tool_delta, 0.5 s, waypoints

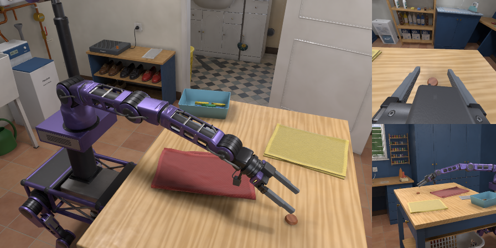R 316 674 596, 77 50 -39, -45 0 -89, 72. Camera 1626, 0 56 83, 100 0 0

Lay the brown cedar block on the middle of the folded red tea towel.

R445501532500500500500
